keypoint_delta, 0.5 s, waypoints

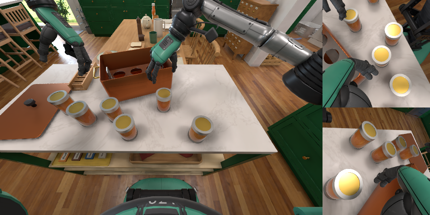R 9 262 372, 0 98 20, -85 10 -52, 84, tips 15 -3 124, 24 96 126, 6 96 125, -10 40 66, -22 39 60. L -310 187 317, -44 82 -37, -88 -47 -1, 84, tips 15 2 124, 24 -97 125, 6 -97 125, -10 -40 66, -21 -39 60. Base. Head 0 43. Camera 418, 0 79 61, 100 0 0

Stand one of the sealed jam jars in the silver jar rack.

R505521473507516451496494450t500500500i500500500m500500500r500500499l500500499 L424571461619558447638464493t500500500i500500500m500500500r500500499l500500500 B500500500
